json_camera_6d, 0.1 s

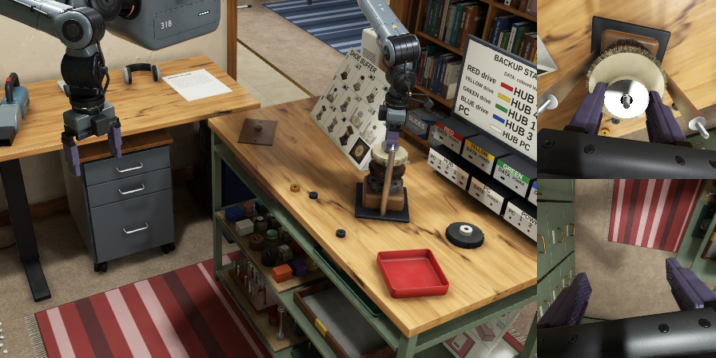R -370 -41 1347, -3 84 54, 66 -39 64, 94. L 352 -102 1820, -4 84 54, -13 53 -84, 51. Base. Camera 1099, 3 -84 -54
{"right": {"position": [-0.370, -0.041, 1.347], "rotation": [-0.750, -0.378, 0.542, 0.660, -0.387, 0.644], "gripper": 0.094}, "left": {"position": [0.352, -0.102, 1.820], "rotation": [0.990, 0.103, -0.093, -0.133, 0.533, -0.836], "gripper": 0.051}, "base": [0.000, 0.000, 0.000]}

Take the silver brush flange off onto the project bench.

{"right": {"position": [-0.370, -0.041, 1.348], "rotation": [-0.750, -0.378, 0.542, 0.660, -0.387, 0.644], "gripper": 0.094}, "left": {"position": [0.353, -0.118, 1.810], "rotation": [0.991, 0.101, -0.093, -0.133, 0.533, -0.836], "gripper": 0.041}, "base": [0.000, 0.000, 0.000]}
